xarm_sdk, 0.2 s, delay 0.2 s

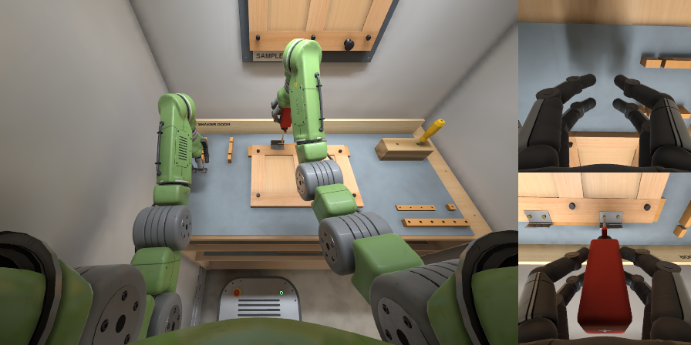R 682 -102 208, 29 2 -96, -4 100 1, 35, tips 18 -25 146, 18 26 145, -18 25 146, -18 -25 146. L 535 219 102, 0 0 -100, 100 0 0, 22, tips 19 19 146, 18 -19 147, -18 -20 147, -18 20 146. Base. Head 0 56. Camera 106 1 689, 56 0 -83, 0 -100 0
right.set_servo_cartesian([681.6, -102.5, 208.3, 179.6, 16.8, -177.8])
right.set_gripper_position(235)
right.move_thumb(18.4, -25.1, 146.1)
right.move_index(18.4, 25.8, 145.3)
right.move_middle(-18.4, 25.4, 145.5)
right.move_ring(-18.4, -25.4, 145.8)
left.set_servo_cartesian([535.0, 219.3, 102.4, 180.0, 0.1, 89.8])
left.set_gripper_position(151)
left.move_thumb(18.5, 19.4, 146.5)
left.move_index(18.4, -19.1, 146.8)
left.move_middle(-18.4, -19.6, 146.7)
left.move_ring(-18.4, 19.9, 146.5)
base.move(0.0, 0.0, 0.0)
head.move(-0.1, 56.0)

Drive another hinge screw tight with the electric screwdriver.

right.set_servo_cartesian([681.4, -100.6, 196.0, 180.5, 17.5, -178.4])
right.set_gripper_position(136)
right.move_thumb(17.6, 8.1, 130.9)
right.move_index(19.4, -18.6, 121.1)
right.move_middle(-17.4, -19.0, 121.0)
right.move_ring(-17.4, 18.1, 121.7)
left.set_servo_cartesian([534.8, 219.2, 102.4, 180.0, 0.0, 89.8])
left.set_gripper_position(152)
left.move_thumb(18.5, 19.3, 146.7)
left.move_index(18.4, -19.4, 147.3)
left.move_middle(-18.4, -19.9, 146.8)
left.move_ring(-18.4, 20.0, 146.4)
base.move(0.0, -0.1, 0.0)
